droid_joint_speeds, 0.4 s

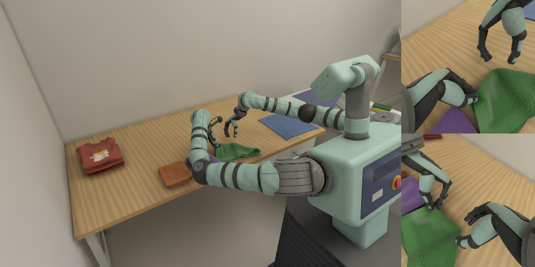R joints 93 16 -48 56 96 -94 77, 621 91 847, -43 28 -86, 90 23 -38, 38, tips 13 14 105, 18 65 105, 3 64 105. L joints 70 48 -32 78 110 -105 63, 612 188 825, -46 -27 -84, -88 24 41, 0, tips 15 -30 105, 18 -43 106, 4 -42 103. Torso joints 131. Base. Camera -200 691 1523, 74 -38 -55, -48 -88 -4

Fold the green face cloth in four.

[-0.04, 0.26, 0.00, 0.44, -0.04, -0.08, 0.21, 0.53, 0.000, 0.000, 0.000, 0.000, 0.000, 0.000, 0.000, 0.000, 0.000, 0.05, 0.07, 0.01, 0.14, 0.01, 0.00, 0.11, 1.00, 0.000, 0.000, 0.000, 0.000, 0.000, 0.000, 0.000, 0.000, 0.000, 0.000, 0.000, 0.000, 0.000]
